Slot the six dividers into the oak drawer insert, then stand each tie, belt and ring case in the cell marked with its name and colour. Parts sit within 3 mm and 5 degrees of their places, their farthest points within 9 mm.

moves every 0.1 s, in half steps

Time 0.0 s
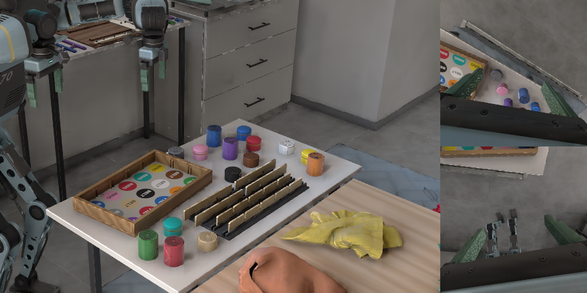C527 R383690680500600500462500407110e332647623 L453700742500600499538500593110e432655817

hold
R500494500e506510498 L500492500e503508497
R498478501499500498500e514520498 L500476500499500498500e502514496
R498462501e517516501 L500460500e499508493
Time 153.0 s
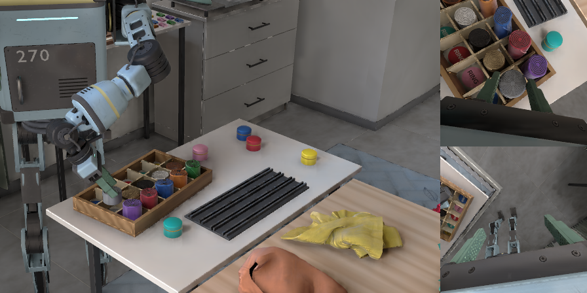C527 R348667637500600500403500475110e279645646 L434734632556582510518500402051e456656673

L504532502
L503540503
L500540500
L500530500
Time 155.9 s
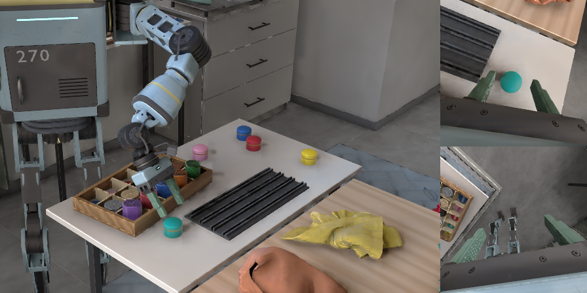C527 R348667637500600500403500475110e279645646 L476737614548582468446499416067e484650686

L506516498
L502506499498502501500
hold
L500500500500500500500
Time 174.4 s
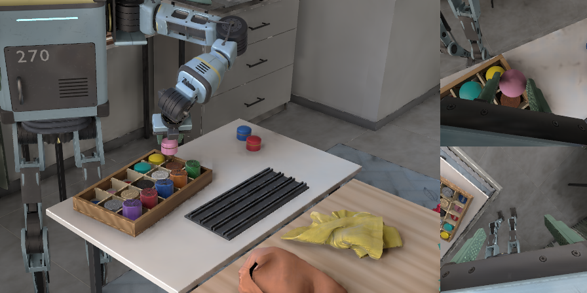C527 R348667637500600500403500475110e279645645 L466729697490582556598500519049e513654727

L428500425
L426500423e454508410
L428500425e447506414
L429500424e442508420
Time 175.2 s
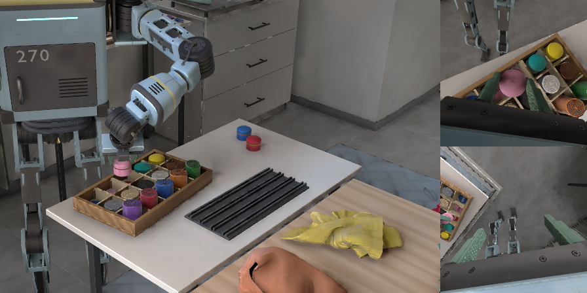C527 R348667637500600500403500475110e279645646 L434730663489582556598500519049e488659691

L450518448e441518459
L472526471e463516479
L491522489
hold
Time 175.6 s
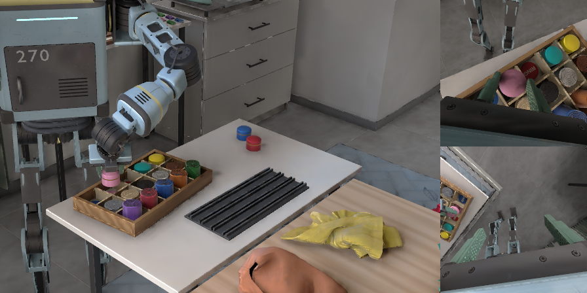C527 R348667637500600500403500475110e279645646 L428734657489582556598500519049e479662684

hold
hold
L501514502
L501530502
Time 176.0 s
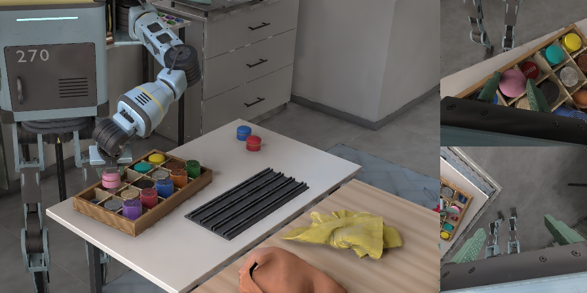C527 R348667637500600500403500475110e279645646 L428736658489582556598500519049e479663684

L501540502
L500540500
L500532500
L500520500
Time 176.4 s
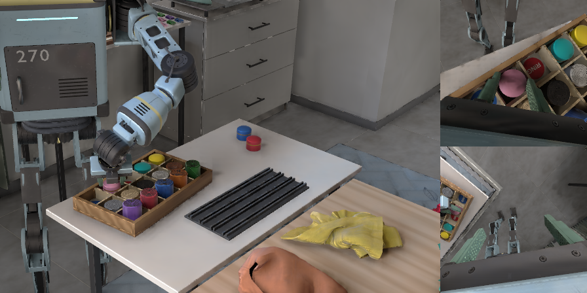C527 R348667637500600500403500475110e279645646 L429743658489582556598500519049e477667684

L500512500
L500506500500500500504
hold
hold
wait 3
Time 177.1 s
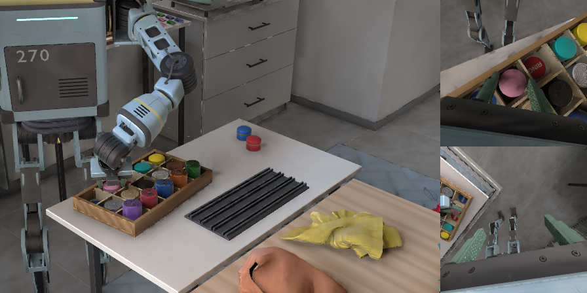C527 R348667637500600500403500475110e279645646 L428745658489582556598500519053e476668684

L500480500
L503462503
L520452517
L543456534500500500514e556464528
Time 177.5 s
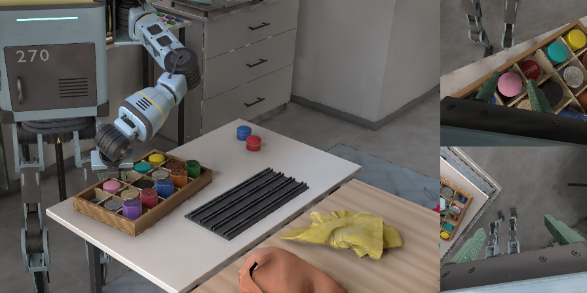C527 R348667637500600500403500475110e279645646 L430738659489582556598500519053e480665686

L563470549e566468543
L576486561e572480557
L582494564e570486566
L583500566e566488570
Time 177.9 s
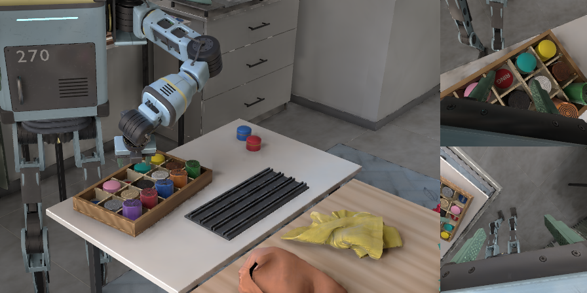C527 R348667637500600500403500475110e279645646 L446734672489583555598500519067e496659698

L582498564e560486573
L582500564e554488575
L582498564e548486577
L583500566e543486581
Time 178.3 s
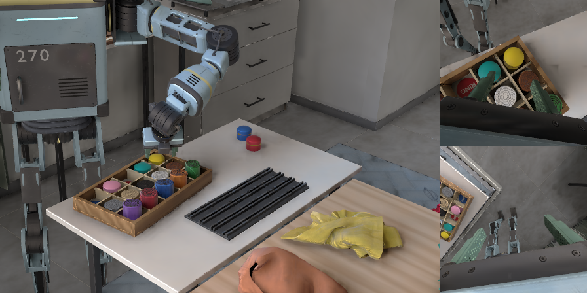C527 R348667637500600500403500475110e279645646 L464733686489583555598500519067e508656715

L582500564e538488581
L582500564e532488580
L583500566
L582498564
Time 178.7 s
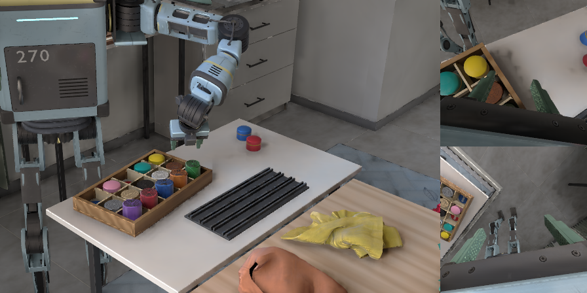C527 R348667637500600500403500475110e279645645 L483734700489583555598500519067e515654734

L582498564
L582500564
L582500564
L582500564
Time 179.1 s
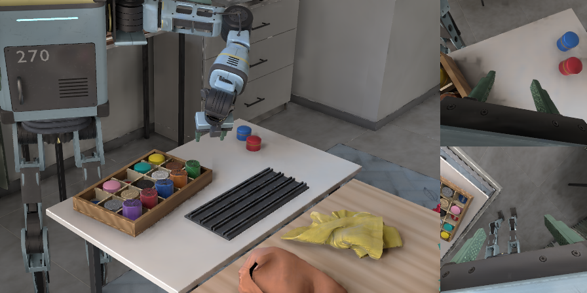C527 R348667637500600500403500475110e279645645 L501733715489583555598500519067e518652752

L582500564
L580498563
L582498564
L582500564
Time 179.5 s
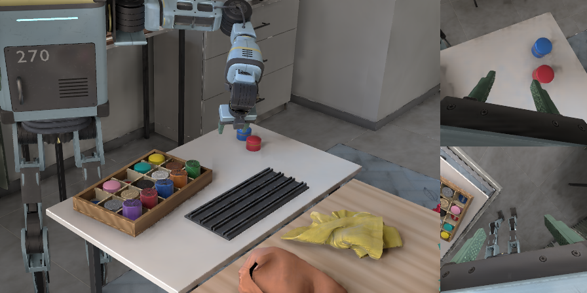C527 R348667637500600500403500475110e279645645 L519733729489583555598500519067e517650766

L582508564
L578516560
L555526542
L530530522
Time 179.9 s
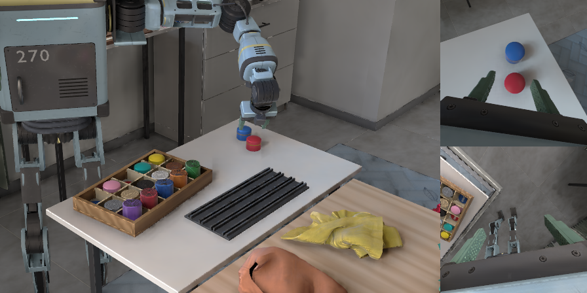C527 R348667637500600500403500475110e279645645 L535737742489583555598500519067e516649771

L512520508
hold
L500500500
hold
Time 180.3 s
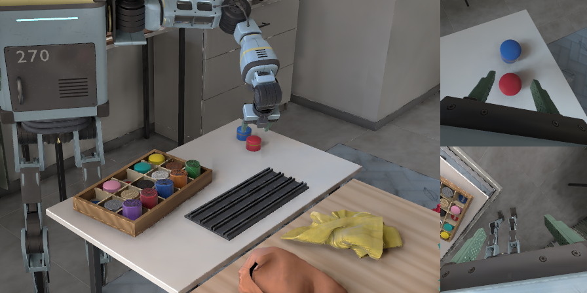C527 R348667637500600500403500475110e279645645 L536739743489583555598500519067e516650770

L500504500
L497526497
L497544497
L499538498
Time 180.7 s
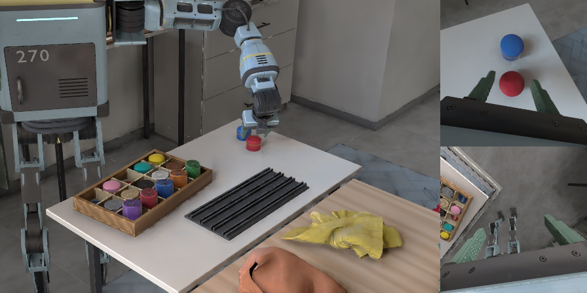C527 R348667637500600500403500475110e279645645 L536745742489582556598500519067e517651767

L499522498
L500510500
L500504500500502500500
hold
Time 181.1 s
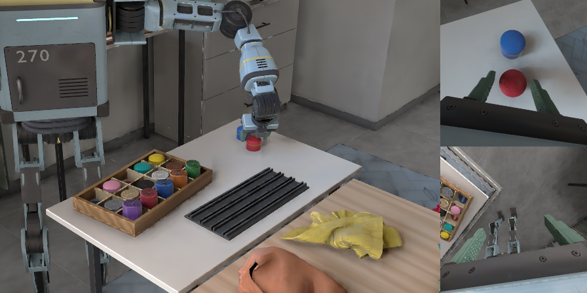C527 R348667637500600500403500475110e279645645 L536748742490582556598500518067e517652765

L500500500500500500480
hold
hold
hold
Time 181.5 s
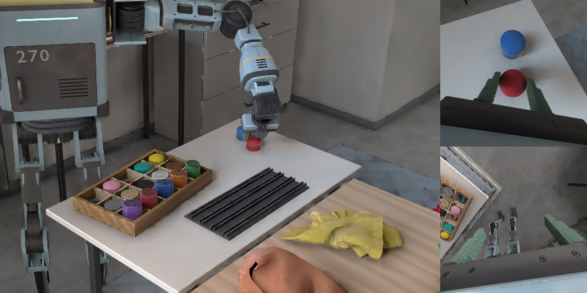C527 R348667637500600500403500475110e279645645 L536748742489582556598500519049e517652765

hold
hold
L499476498
L491456492
L464452473
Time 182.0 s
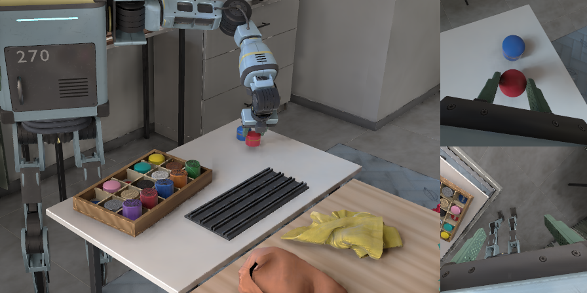C527 R348667637500600500403500475110e279645645 L534741741490583555598500519049e517651768

L434458454
L418470441
L415484438
L413490435e506506452
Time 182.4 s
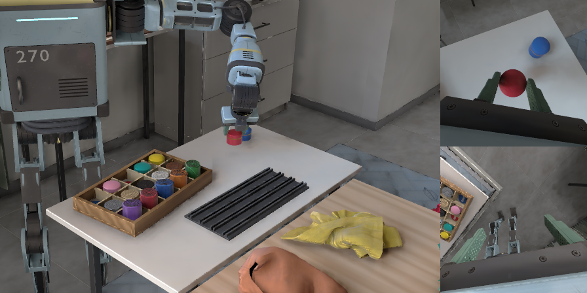C527 R348667637500600500403500475110e279645645 L516736728490583556598500518049e517650765

L411490436e506502445
L414490437e503502439
L413492438e501504436
L413490438e498506430
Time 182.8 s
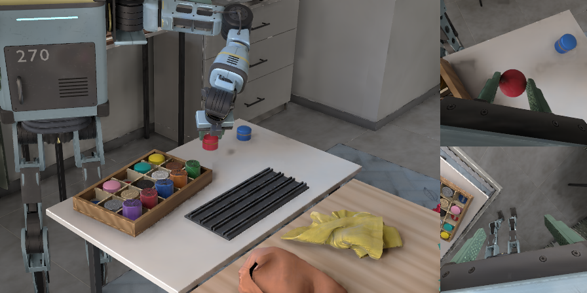C527 R348667637500600500403500475110e279645646 L497733714490583556598500518049e518651752

L415492438e494506426
L414492437e490508424
L413488435e483506419
L413492438e479508418
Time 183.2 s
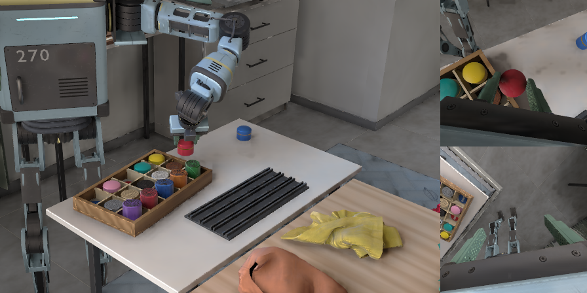C527 R348667637500600500403500475110e279645646 L478731700490582556598500518049e515653734

L414490437e474506414
L414490437e467506412
L413490435
L413490438
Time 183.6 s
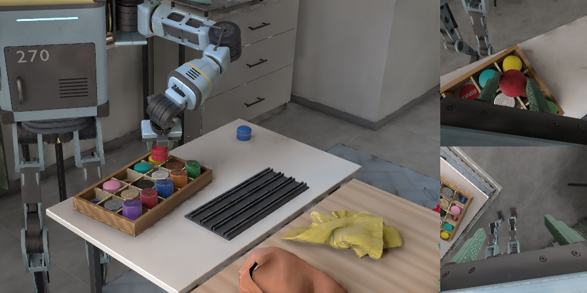C527 R348667637500600500403500475110e279645645 L458729686490582556598500518049e508654715

L413492438
L415500438
L419510443e442512429
L444524459e453514451
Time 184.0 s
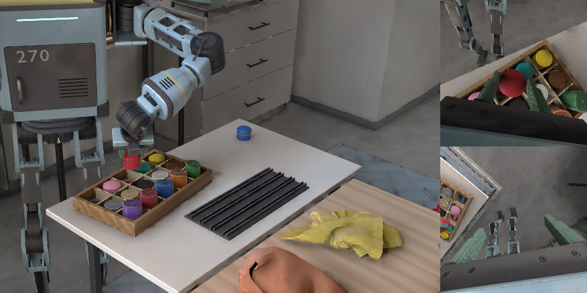C527 R348667637500600500403500475110e279645645 L440730673490582556598500518049e496657698

L472532479e472518477
L492524494e488512492
hold
hold
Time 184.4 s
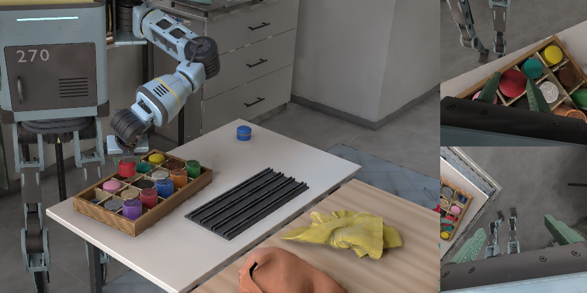C527 R348667637500600500403500475110e279645646 L438734672489582556598500519049e492660695

hold
L499514498
L497530500
L498540501
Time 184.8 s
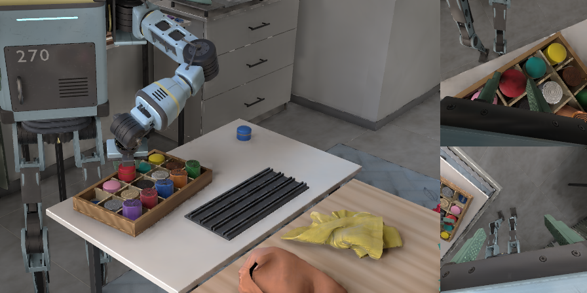C527 R348667637500600500403500475110e279645646 L438738672489582556598500519049e491662694

L500538500
L500530500
L500520500
L500512500
